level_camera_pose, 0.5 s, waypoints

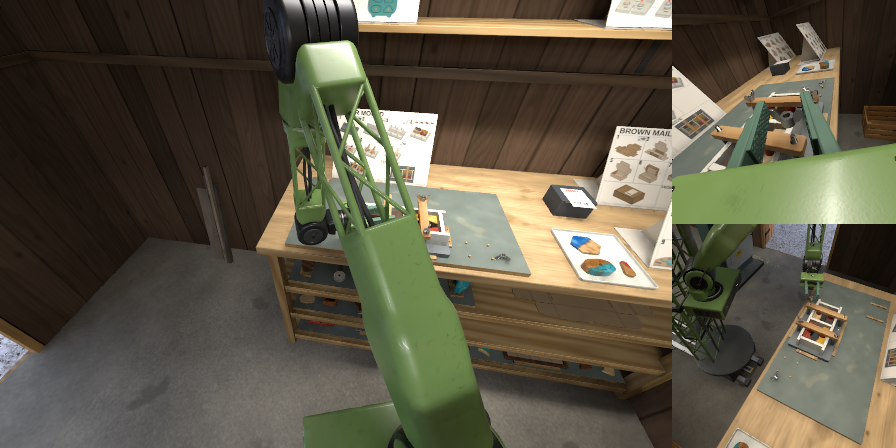R 164 529 634, 98 0 21, 21 0 -98, 40. Base. Camera 1534, 0 67 74, 100 0 0
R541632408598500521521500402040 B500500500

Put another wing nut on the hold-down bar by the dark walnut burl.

R541640409598500521521500402038
